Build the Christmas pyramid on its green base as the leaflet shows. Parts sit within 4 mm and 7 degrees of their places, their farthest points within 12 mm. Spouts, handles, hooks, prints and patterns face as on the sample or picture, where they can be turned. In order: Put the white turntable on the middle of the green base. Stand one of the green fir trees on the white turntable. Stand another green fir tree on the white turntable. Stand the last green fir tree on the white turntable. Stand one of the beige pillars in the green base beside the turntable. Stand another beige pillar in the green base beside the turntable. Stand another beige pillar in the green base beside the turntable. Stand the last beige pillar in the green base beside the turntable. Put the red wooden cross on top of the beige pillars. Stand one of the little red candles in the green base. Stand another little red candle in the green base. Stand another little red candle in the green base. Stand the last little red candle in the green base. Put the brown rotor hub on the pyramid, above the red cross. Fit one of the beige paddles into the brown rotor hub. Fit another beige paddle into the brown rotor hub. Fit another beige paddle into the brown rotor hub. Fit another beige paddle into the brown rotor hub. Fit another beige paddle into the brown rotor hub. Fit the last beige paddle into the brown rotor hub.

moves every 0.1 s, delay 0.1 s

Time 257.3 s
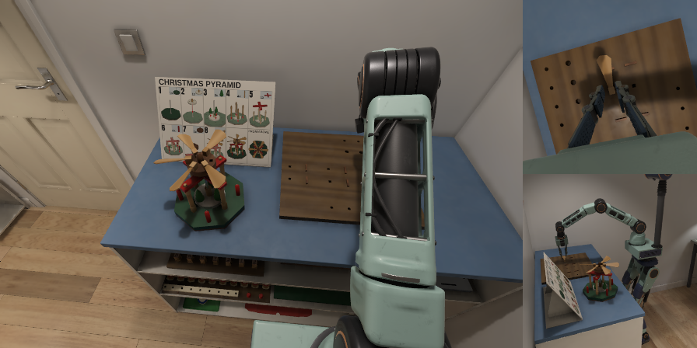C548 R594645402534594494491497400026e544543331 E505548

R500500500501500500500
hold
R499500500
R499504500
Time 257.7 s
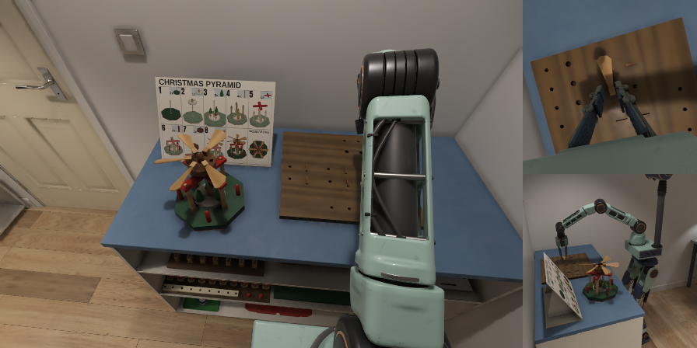C548 R594645402534594495491498400026e544543331 E505548

R498508499
R498514499501500501500
R498517499
R499515499
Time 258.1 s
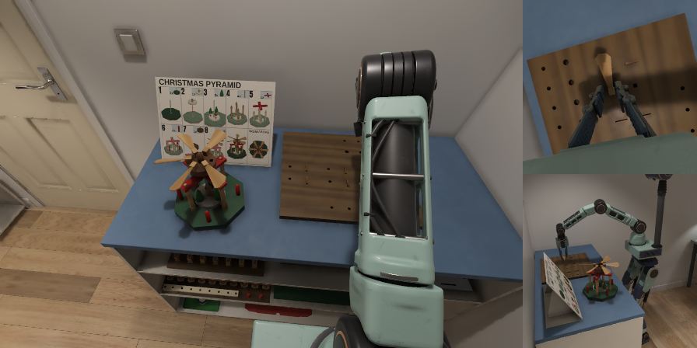C548 R594650402533594495491498400026e544544332 E505548

R499509500
R500504500
hold
hold
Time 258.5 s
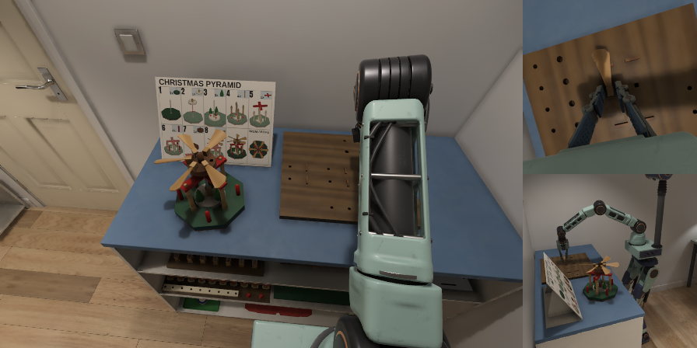C548 R593653402533594496491498400026e544545333 E505548

R500500500500500500474
hold
hold
hold
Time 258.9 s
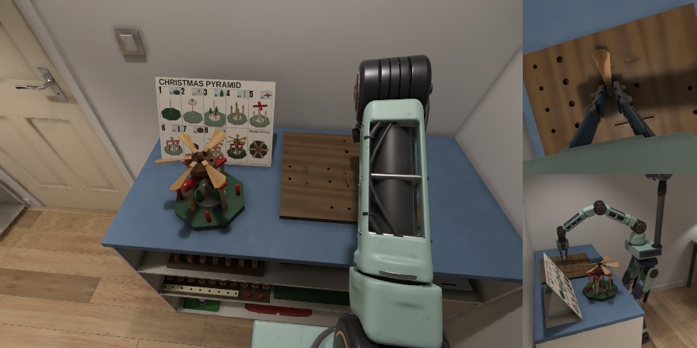C548 R593653402533594496491498400014e544545333 E505548

hold
hold
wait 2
R500494500
R499488500
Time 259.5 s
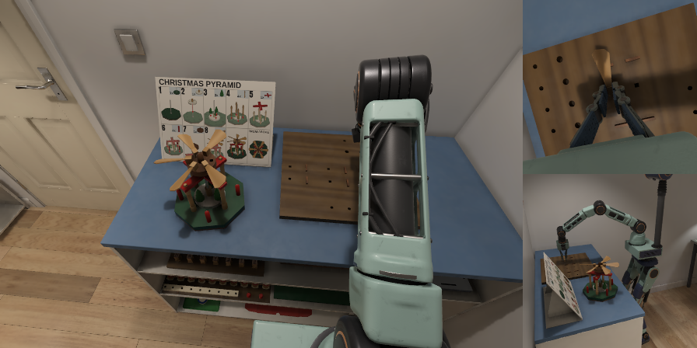C548 R593653402533594496491498400013e544545332 E505548

R495481499
R488477498e496484491
R474476494500499500500
R462478491500498500500
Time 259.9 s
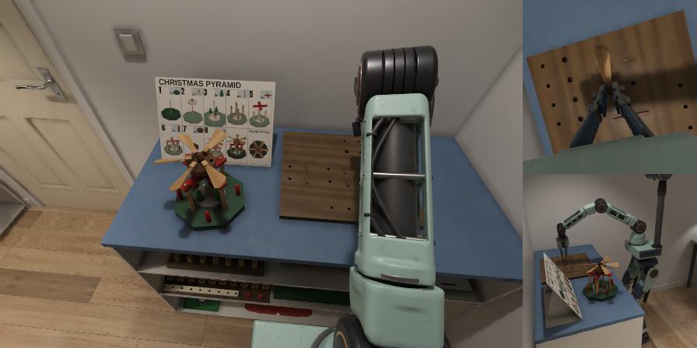C548 R589645401533594496491499400013e541538328 E505548

R454481490
R451483489499498500500
R451484489499498500500
R450484489
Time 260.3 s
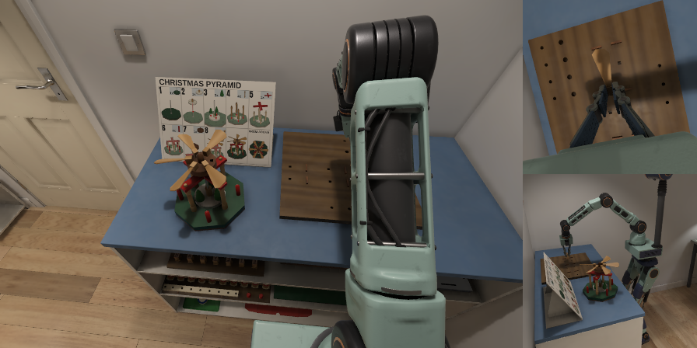C548 R569636396534594498495499400013e530528321 E505548

R451484489500498500500
R452485489
R450484489499498500500
R450484489499498500500
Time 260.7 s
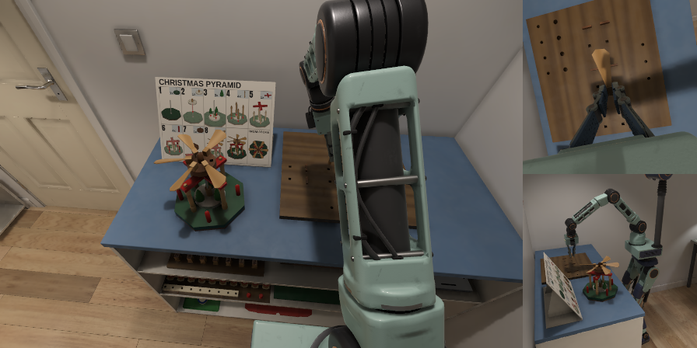C548 R547629392534594499498500400013e520522314 E505548

R451484490500498500500
R450484489500498501500
R451484489500498501500
R451485490500498500500
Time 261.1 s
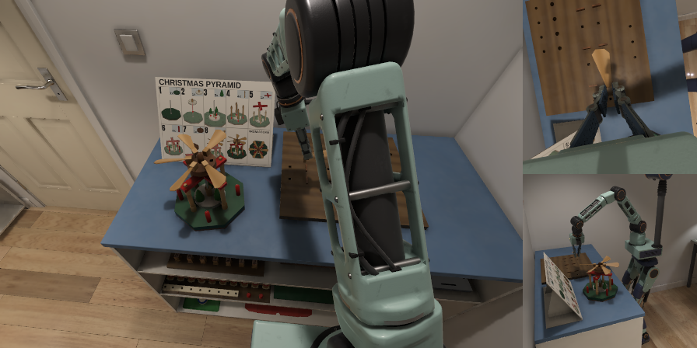C548 R525622387534594500501500400013e513518308 E505548

R450484489500498500500e487497491
R450484489499498500500e488499492
R452485490499498500500e486501493
R451485490500498500500
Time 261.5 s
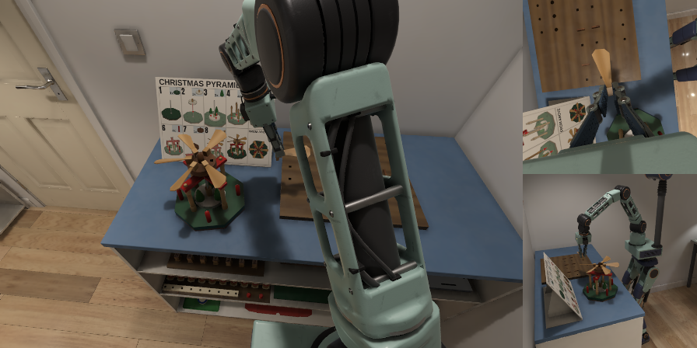C548 R503615382534594501504500400013e506518304 E505548

R449485489500498500500
R450485489500497500500
R451485490
R452485490500498500500
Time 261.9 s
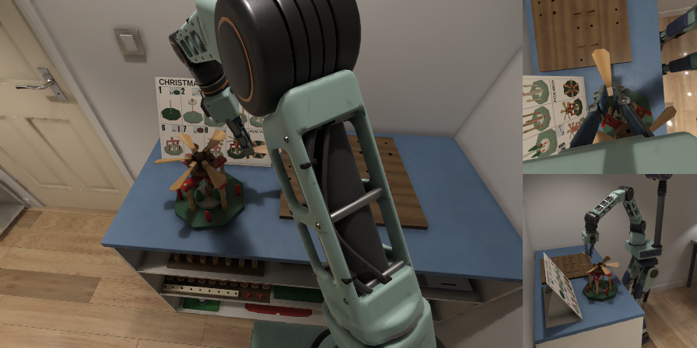C548 R481608377534594503508500400013e499519301 E505548

R456489490500498500500
R462493492500498500500
R476499495
R488503497
